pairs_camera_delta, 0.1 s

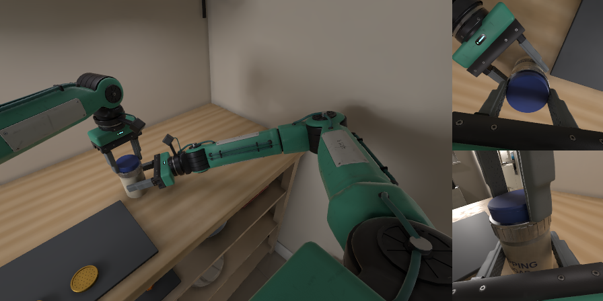R -283 86 635, -95 30 -9, -25 -59 77, 64. L -281 32 594, 0 79 61, -60 49 -63, 61. Base. Camera 506, 0 -80 -61

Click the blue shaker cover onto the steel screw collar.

R: position x=+0 y=+2 z=+1 rotation rx=-0.1 ry=+0.1 rz=-0.3 grip=-9 | L: position x=-1 y=+9 z=+8 rotation rx=-0.2 ry=+0.3 rz=+0.1 grip=-10 | base forward=+0 left=+0 turn_left=+0.0
